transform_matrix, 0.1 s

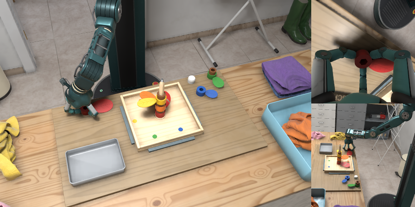R 539 -221 22, -12 7 -99, -16 98 8, 38, tips 0 -28 136, 23 13 137, -23 13 136. Camera 1278 -95 966, -61 13 -78, 18 98 3
matrix: -0.980 -0.156 -0.121 0.539 -0.164 0.984 0.066 -0.221 0.109 0.084 -0.990 0.022; gripper: 0.038; thumb: 0.000 -0.028 0.136; index: 0.023 0.013 0.137; middle: -0.023 0.013 0.136

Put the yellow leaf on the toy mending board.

gripper: 0.048; thumb: 0.000 -0.033 0.137; index: 0.028 0.016 0.137; middle: -0.028 0.016 0.136
